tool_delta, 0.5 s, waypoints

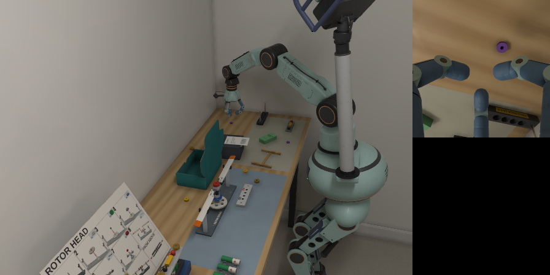R 92 967 2006, 0 100 -2, 54 2 84, 30, tips 0 -23 132, 20 12 133, -20 12 133. Base. Camera 1040, -3 48 88, 100 6 0

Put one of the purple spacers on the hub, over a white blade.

R523524522499501500500t500500500i500500500m501500500 B500500500
